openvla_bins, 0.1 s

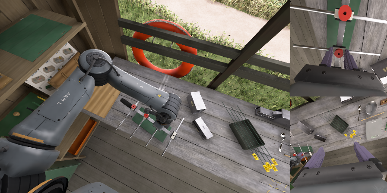R 633 72 312, 0 43 91, 87 45 -21, 94. L 87 169 670, 0 44 90, 63 -70 34, 36. Base. Camera 799, 0 -44 -90

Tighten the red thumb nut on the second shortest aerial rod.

128 128 128 128 128 128 255 128 128 128 128 118 108 44 128 128 128
